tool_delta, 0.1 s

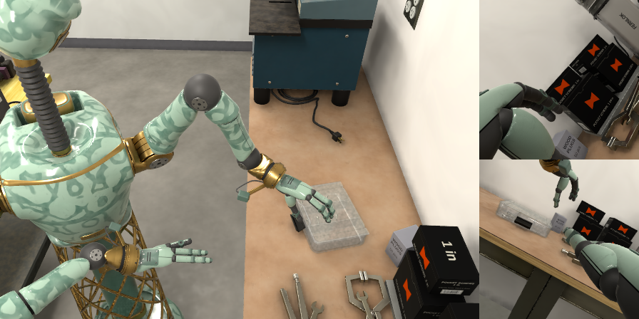R -140 812 515, 39 86 32, 92 -38 -12, 24, tips 47 87 63, 22 118 84, 4 129 86. L 172 709 568, 49 83 -28, -71 56 42, 65, tips 13 -1 104, 18 -78 105, 4 -78 105. Camera 856, 0 68 73, 100 0 0

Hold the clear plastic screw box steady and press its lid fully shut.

R500501501500500500501t500500500i500502497m500500500 L501496496500500500501t500500499i500499500m500499500
